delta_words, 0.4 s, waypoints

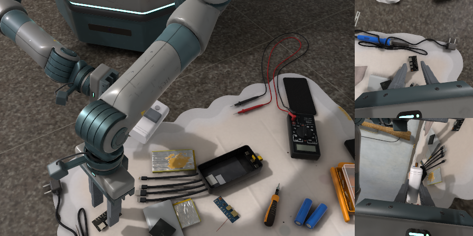R -54 624 509, 85 26 -46, -23 97 12, 32. L -153 699 323, -13 99 -11, -67 0 74, 48. Camera 737, 0 77 64, 100 0 0

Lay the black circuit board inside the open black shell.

R right 0 close 10 L right 2 down 25 near 2 tipnear 1
